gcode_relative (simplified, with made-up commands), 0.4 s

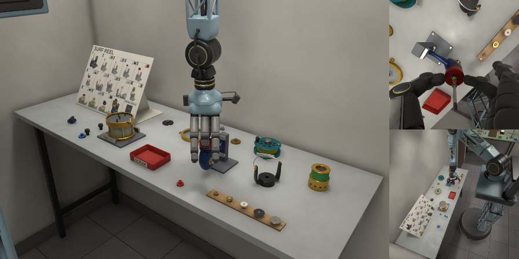R 531 -273 123, 2 -4 -100, -83 -56 1, 37, tips 0 -31 158, 30 95 176, 0 29 160, -30 95 176. Base. Camera -221 -830 619, 70 56 -44, 63 -78 0

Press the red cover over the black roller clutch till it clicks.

G91 G1 X0.3 Y-0.1 Z-8.2 A0.0 B0.0 C0.0 S22.3
M100 (thumb) 0.0 14.1 -6.7
M100 (index) 0.0 4.4 -2.6
M100 (middle) 0.0 -21.7 -11.4
M100 (ring) 0.0 4.3 -1.6
